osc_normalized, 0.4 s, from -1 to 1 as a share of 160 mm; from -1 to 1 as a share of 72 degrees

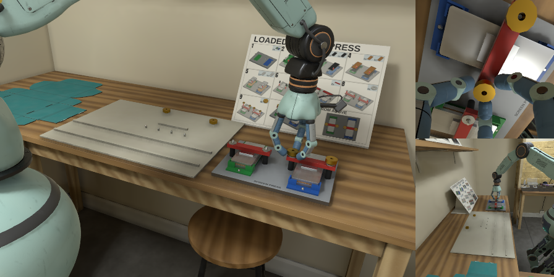R 445 -389 65, 1 0 -100, -99 14 -1, 28, tips 0 -22 146, 20 10 146, -19 12 147. Base. Camera -289 -496 424, 83 37 -42, 42 -91 3

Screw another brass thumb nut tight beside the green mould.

[0.026, 0.042, 0.181, 0.000, 0.000, 0.104, 0.54, 0.000, -0.009, 0.007, 0.005, 0.011, 0.000, -0.012, 0.006, 0.000, 0.000, 0.000, 0.000]
